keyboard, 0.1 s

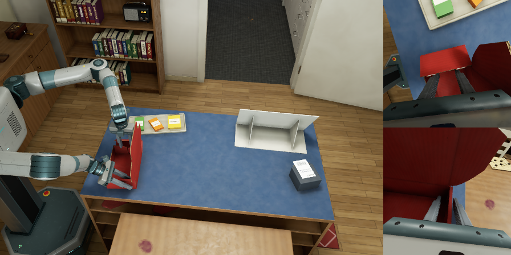R -312 1390 942, 76 64 -2, -2 -1 -100, 38. L -358 1346 1165, 1 100 0, 99 -1 -11, 50. Base. Camera 1429, 0 72 70, 100 -1 0

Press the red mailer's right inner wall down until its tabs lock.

R> a6 r1 w1 j3 z8 L> z2
